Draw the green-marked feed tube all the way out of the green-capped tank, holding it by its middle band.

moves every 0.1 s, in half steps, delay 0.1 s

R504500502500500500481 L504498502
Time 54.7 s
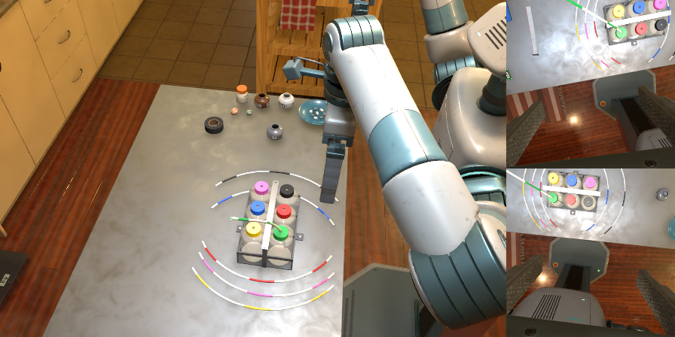C548 R553644470500600500520500598128e591595544 L535662396500600500520500598128e559615317

R496514498498494504500
R483538490493486509465
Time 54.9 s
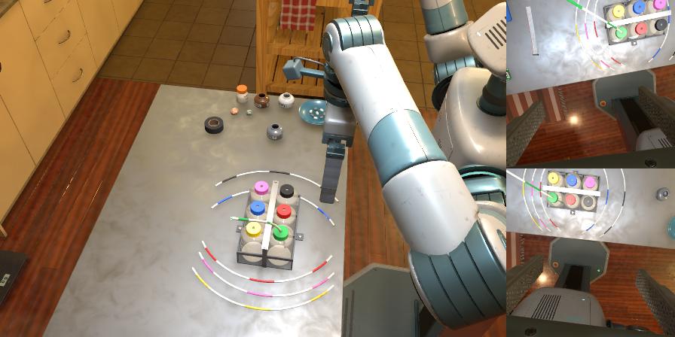C548 R553644470500600500520500598111e591595544 L535662396500600500520500598128e559615317

R468564482488476515500e471530529
R458584477486468518481e464538536
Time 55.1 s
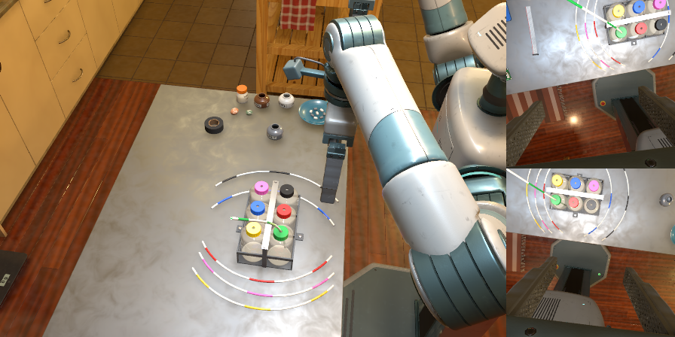C548 R552648469497600498515502599091e590596545 L535662396500600500520500598128e559615317

R455596475483464522500e459546540
R453598470483462524482e455552541
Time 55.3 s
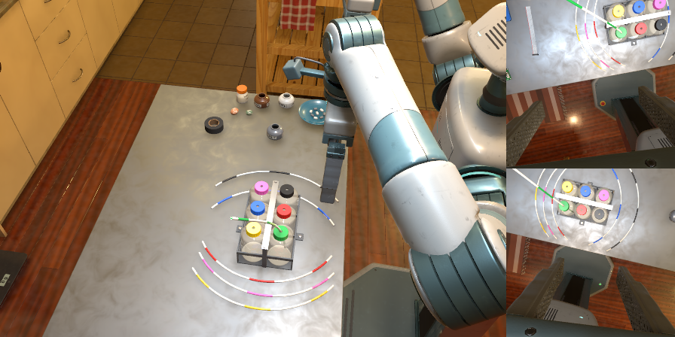C548 R547655467492599493505507600072e587599547 L535662396500600500520500598128e559615317

R455598471483462524500e453556541
R455596469483460524500e451560539
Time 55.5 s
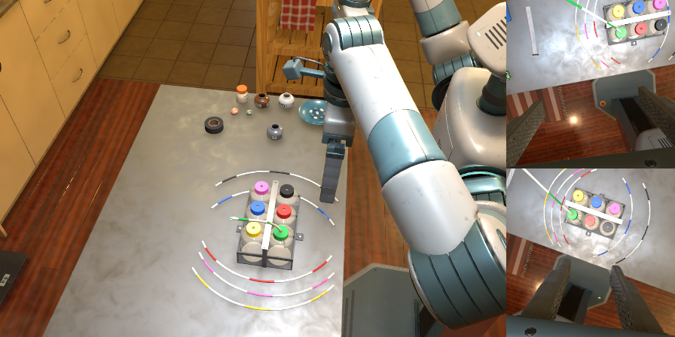C548 R542666463485598486490513599054e582605552 L535662396500600500520500598128e559615317

R455596469483460524500e450564536 L502498500
R456594467481462524500e450568536
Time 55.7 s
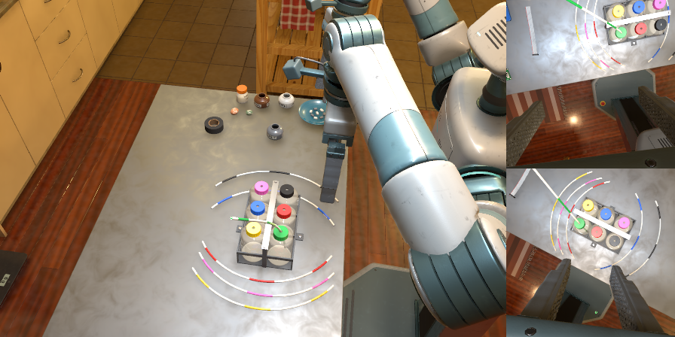C548 R539673461482596481481516597054e580608554 L535662396500600500520500598128e559615317

R458590467481462522500e450572534
R459588467481462522500e448576532
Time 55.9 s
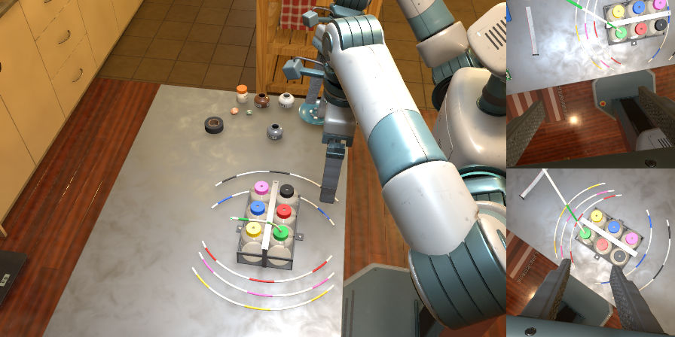C548 R535681458478594473469519593054e575613557 L535662396500600500520500598128e559615317

R461586467483462524500e448580530
R463586468483462524500e450582529
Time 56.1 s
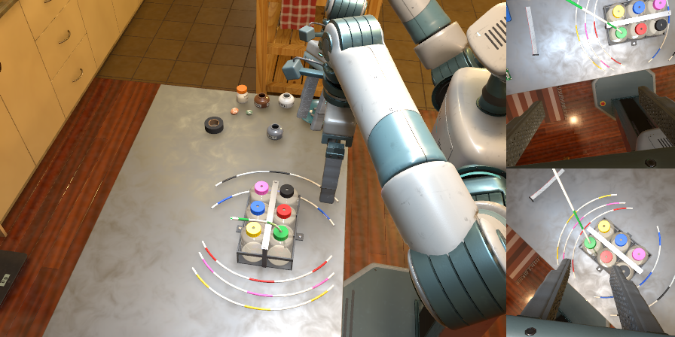C548 R531689455476591466457521588054e571619559 L535662396500600500520500598128e559615317

R466582466483462524500e453586527
R466578466483462524500e455590525
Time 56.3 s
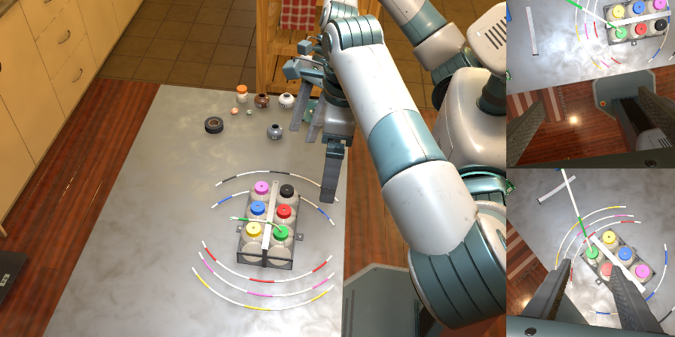C548 R528696452474587459445522581054e566626562 L535662396500600500520500598128e559615317

R468576466483462524500e455596523
R470574464481462524500e459598521
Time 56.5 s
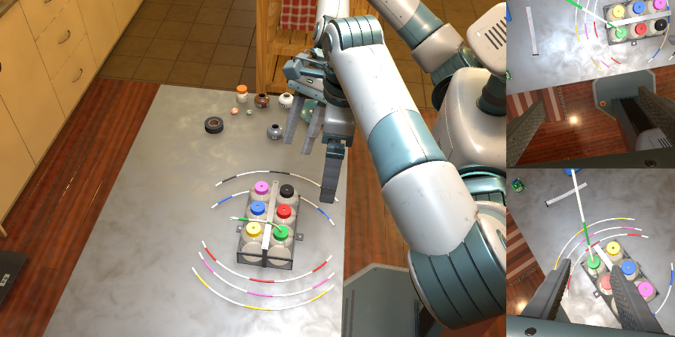C548 R524703449473583451435521573054e562633563 L535662396500600500520500598128e559615317

R470574462481462524500
R470574460481462522500
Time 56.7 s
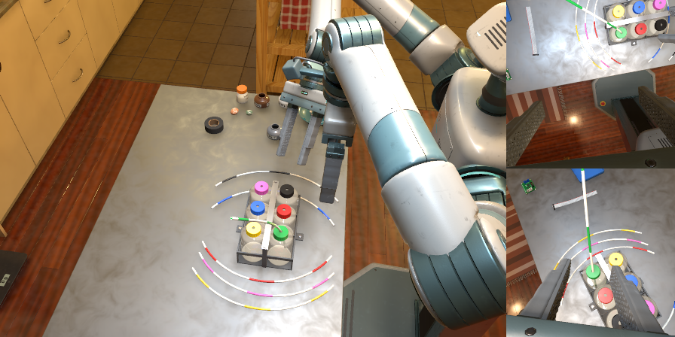C548 R521711445474577442423520561054e557646566 L535662396500600500520500598128e559615317

R471576454485466522500
R472578448486470518500
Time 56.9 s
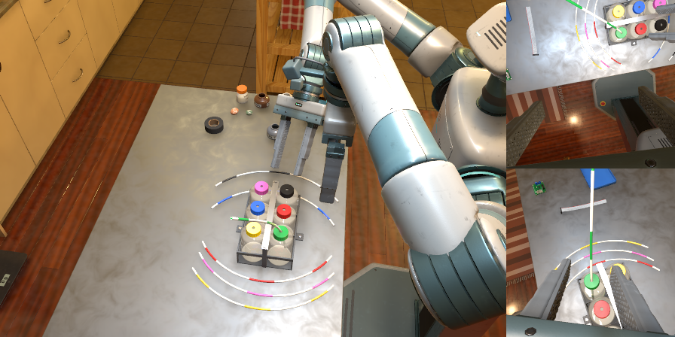C548 R518718441476573435416518551054e553655566 L535662396500600500520500598128e559615317

R474574447490478515500
R477564451493486509500
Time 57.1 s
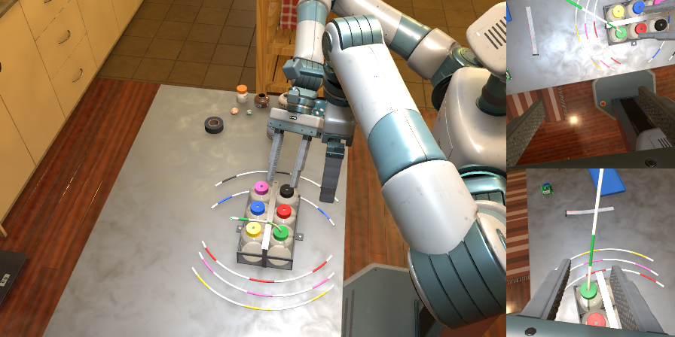C548 R516723438477570432412516545054e551659565 L535662396500600500520500598128e559615317

R486542464e469536468
R494522481
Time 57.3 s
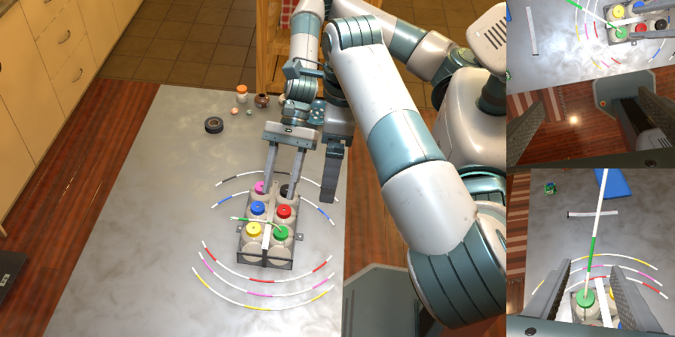C548 R514729433479568430410514541054e548665563 L535662396500600500520500598128e559615317

hold
hold
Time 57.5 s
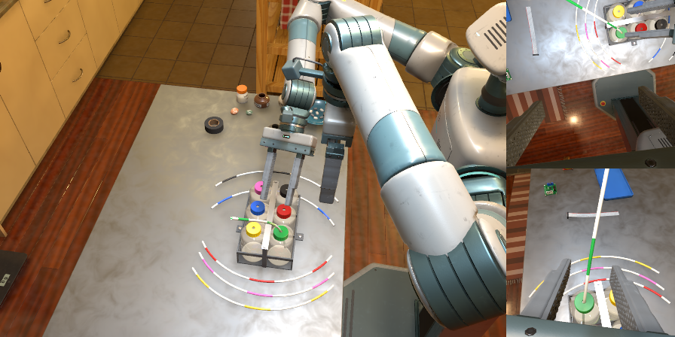C548 R513730432479568430410514541054e546667561 L535662396500600500520500598128e559615317

L504498502
hold
hold
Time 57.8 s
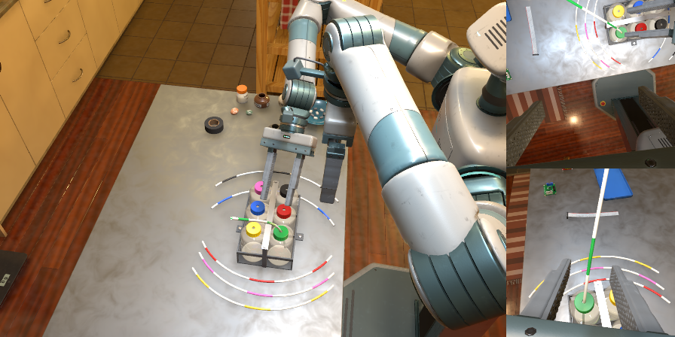C548 R514731432478568430410514541054e546667561 L535662396500600500520500598128e559615317

hold
R504496500
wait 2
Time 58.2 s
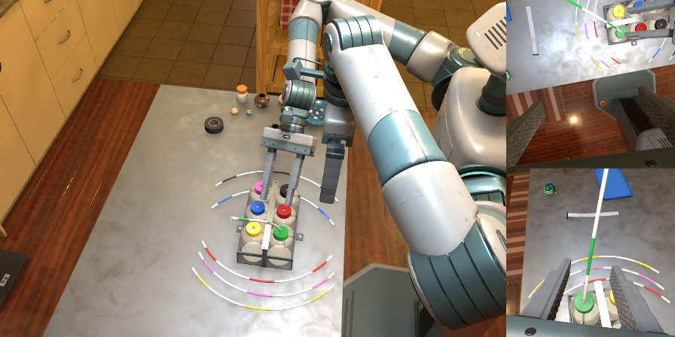C548 R514730432478568430410514541054e546667561 L535662396500600500520500598128e559615317

hold
R499510488
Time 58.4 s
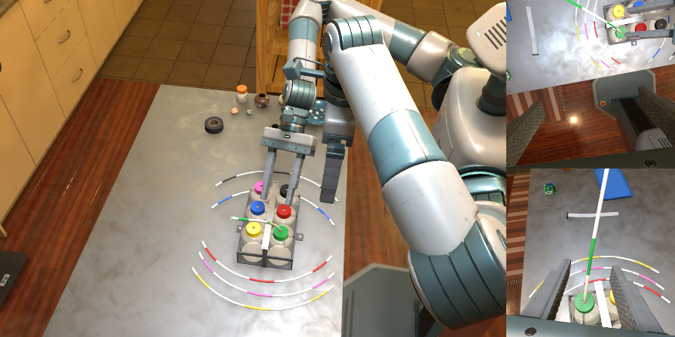C548 R514730432478568430410514541054e546667561 L535662396500600500520500598128e559615317

R495524473
R491536459
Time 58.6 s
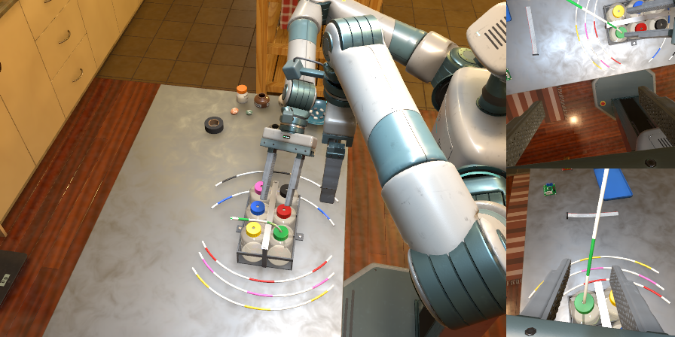C548 R513731431478568430410514541054e545667560 L535662396500600500520500598128e559615317

R489540454500500500488
R489536458
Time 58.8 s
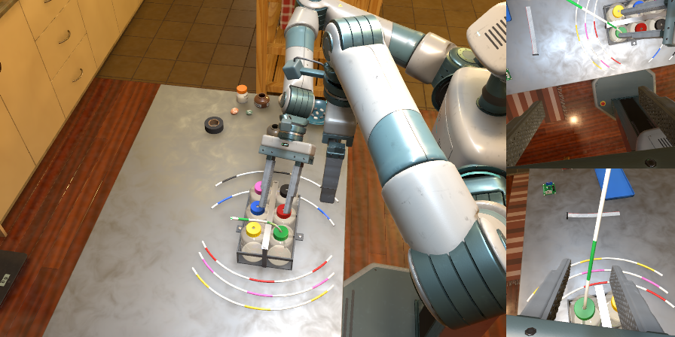C548 R512735427478568430410514541054e543670557 L535662396500600500520500598128e559615317

R490532465500500500473
R493526471
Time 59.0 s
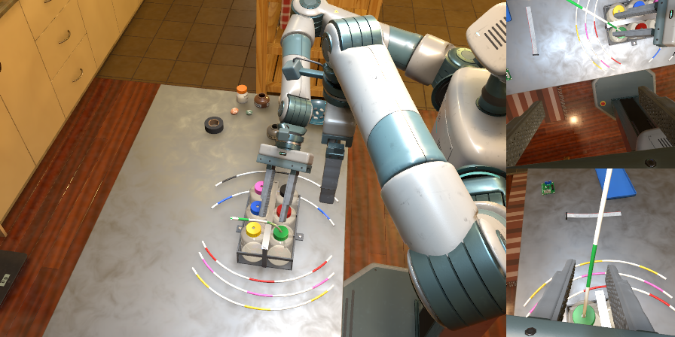C548 R511738423479568430410514541027e540673553 L535662396500600500520500598128e559615317

R497520477
R500512486
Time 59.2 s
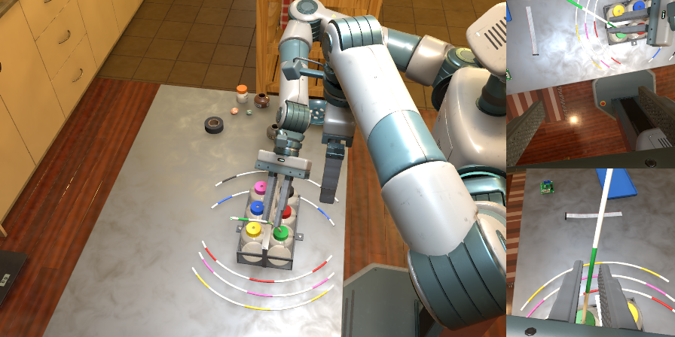C548 R510741420479568430410514541021e538676550 L535662396500600500520500598128e559615317

hold
hold
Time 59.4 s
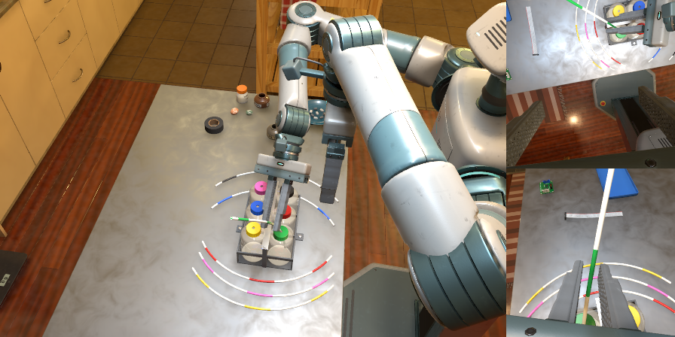C548 R510742420479568430410514541021e537677549 L535662396500600500520500598128e559615317

R504498502500500502479
hold
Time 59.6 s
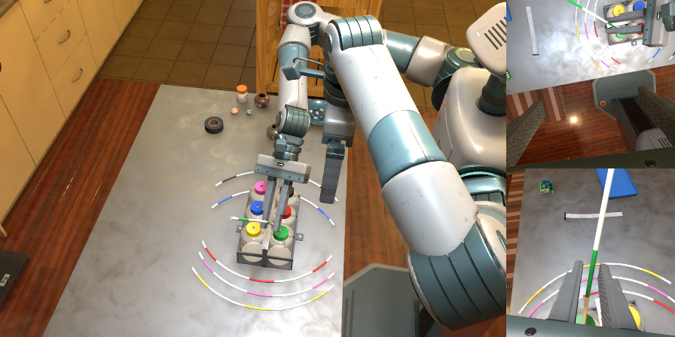C548 R510742419479568430410514541020e537677549 L535662396500600500520500598128e559615317

hold
hold
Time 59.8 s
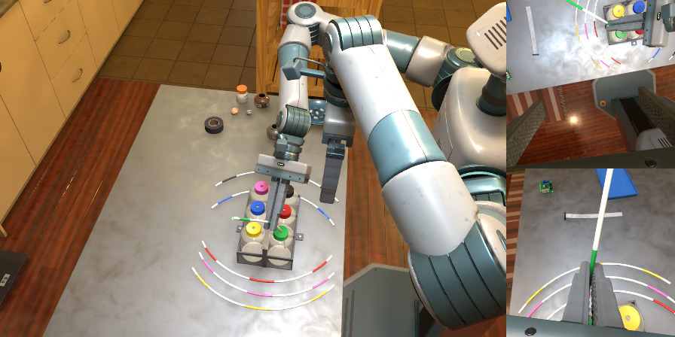C548 R510742420478568430410514541004e537678549 L535662396500600500520500598128e559615317

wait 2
R498482496
R495466491498500502500
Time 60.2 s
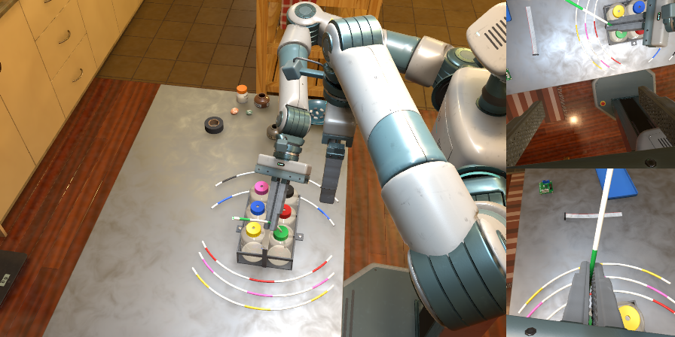C548 R510741419478568430410514541004e537677549 L535662396500600500520500598128e559615317

R490442485496500502500
R488426481496500504500e499450488
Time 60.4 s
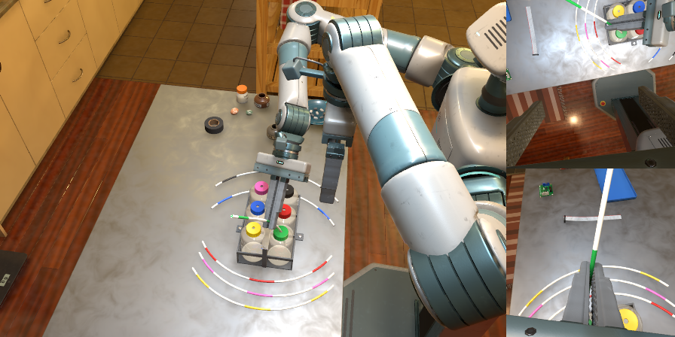C548 R509738419478567429410513541004e537676548 L535662396500600500520500598128e559615317

R486412478494500503500e502440486
R486404478493500505500
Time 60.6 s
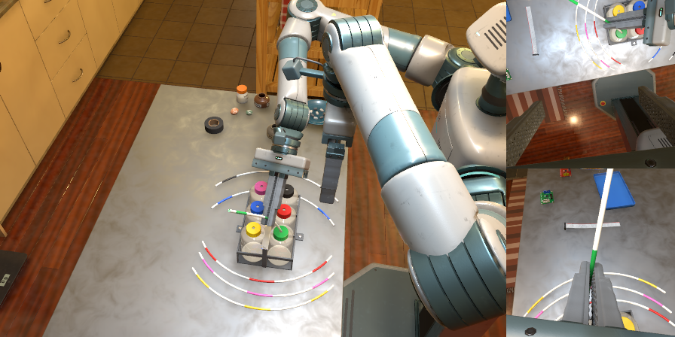C548 R508730416477566428410513541004e537669547 L535662396500600500520500598128e559615317

R488402481493500505500
R490400483493500505500
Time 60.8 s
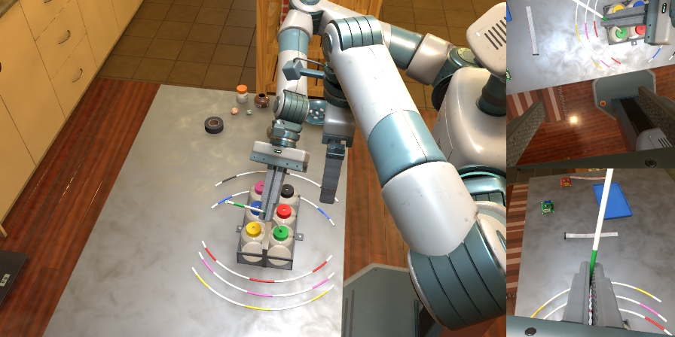C548 R506724415477564427409513541004e537667546 L535662395500600500520500598128e559615317

R492406485
R491412487496500504500
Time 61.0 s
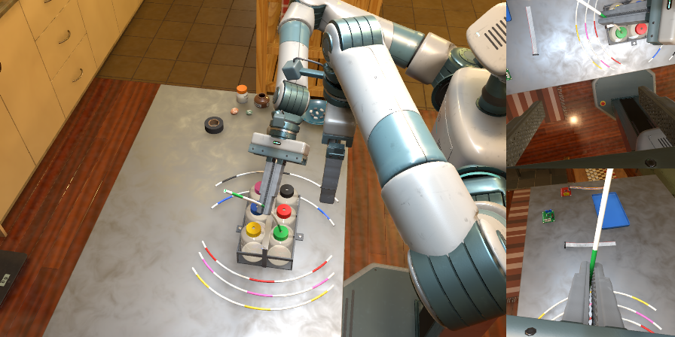C548 R505716413476563426409512540004e538662546 L535662396500600500520500598128e559615317

R491424487
R493436487e503470488
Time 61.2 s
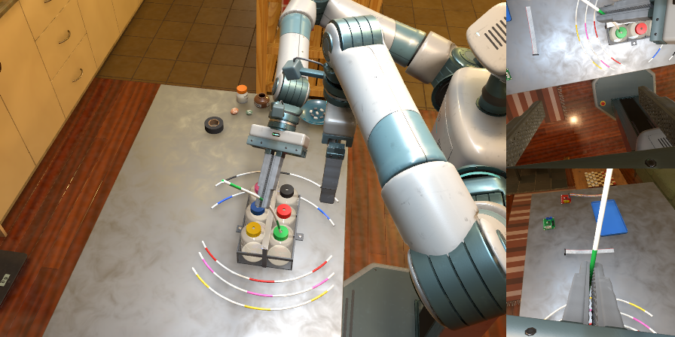C548 R504707412475562425409512540004e539656545 L535662396500600500520500598128e559615317

R497458492e501478488
Re502488498
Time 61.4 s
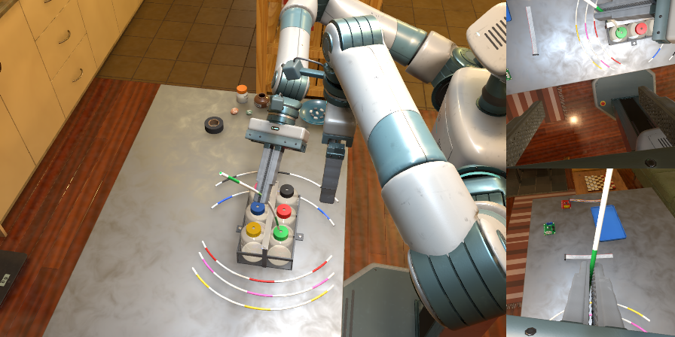C548 R504703411475562425409512540004e539655544 L535662396500600500520500598128e559615317

hold
hold
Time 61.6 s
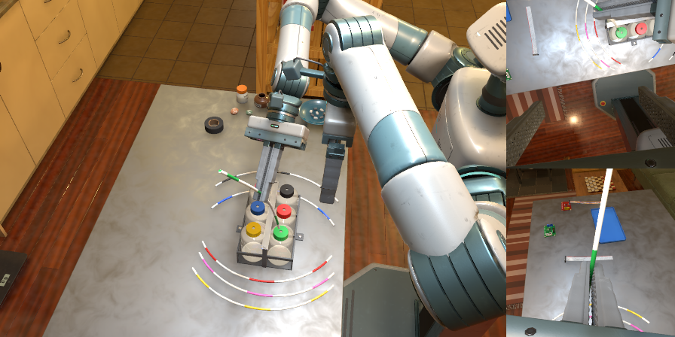C548 R503702410475562425409512540004e539653543 L535662395500600500520500598128e559615317

R502498502
hold
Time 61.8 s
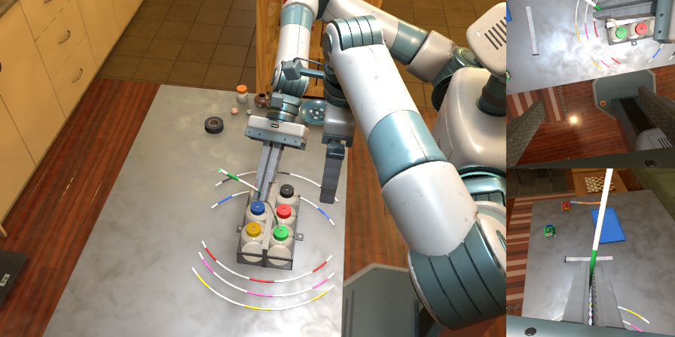C548 R503702410475561425409512540004e539653543 L535662396500600500520500598128e559615317

R502502518502502498500
R504506549507508493500
R504514587512514485500
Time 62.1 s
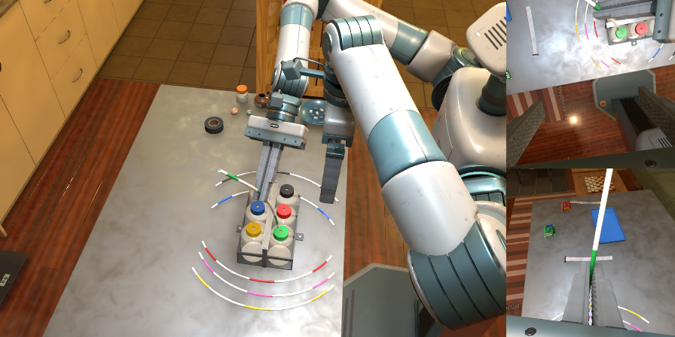C548 R503702411475562425409512540004e540653543 L535662396500600500520500598128e559615317

R507520616516520480500e541484563
R507526634521524478500e547482568
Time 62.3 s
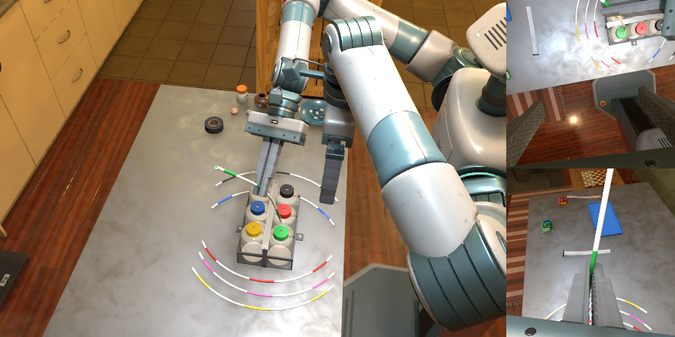C548 R503703417474565428411514544004e542652547 L535662395500600500520500598128e559615317

R508528642523526476500e551480566
R508532642523526474500e551488566
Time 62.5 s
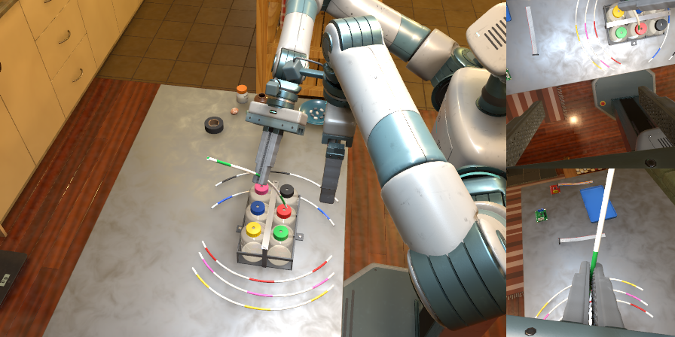C548 R503705428474570433415517551004e546651554 L535662396500600500520500598128e559615317

R508534644523526472500e549492560
R510538642525526473500e546494554
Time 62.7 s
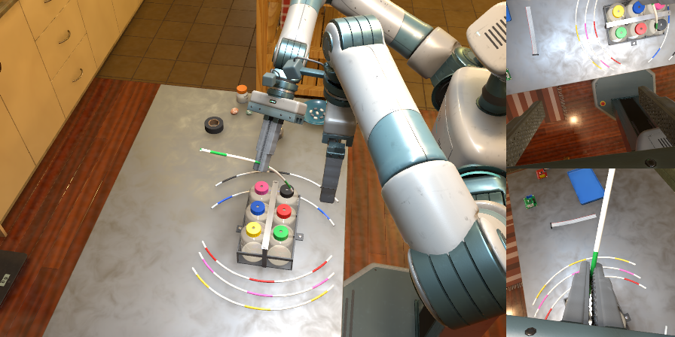C548 R504708443475577442423520560004e553649562 L535662396500600500520500598128e559615317

R510540642525526473500e543494547
R510544640527528473500
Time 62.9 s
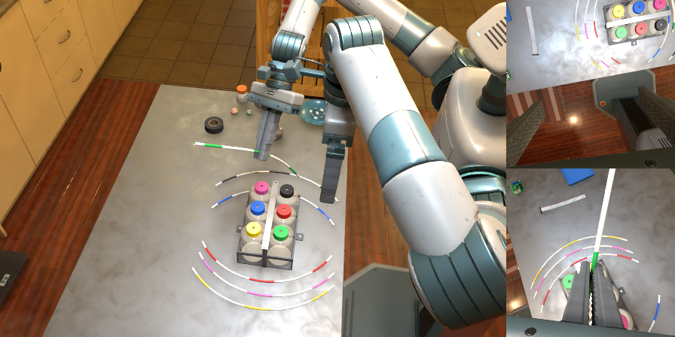C548 R504711452476582448428521566004e555649565 L535662396500600500520500598128e559615317

R508546638525528473500
R511552636527530473500e529502529
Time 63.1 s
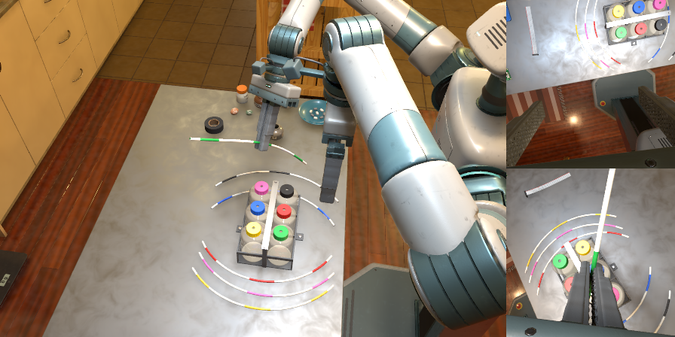C548 R505715464479587456435522573004e559648569 L535662396500600500520500598128e559615317

R509556630527530473500e522502523
R512558624527530473500e515502514
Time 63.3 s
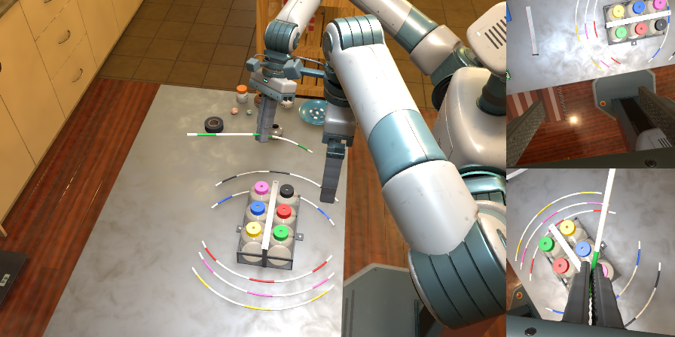C548 R506720479485593466445521581004e563649573 L535662396500600500520500598128e559615317

R511558616527530473500e505508509
R511562610526528471500e498508502
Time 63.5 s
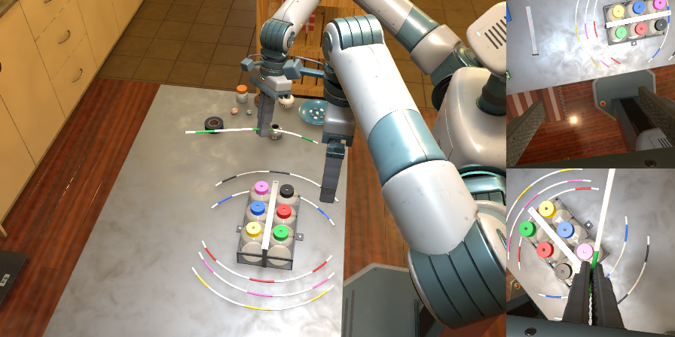C548 R506726490490596474455518587004e564649575 L535662396500600500520500598128e559615317

R510566602526528471500
R511572598527528473500
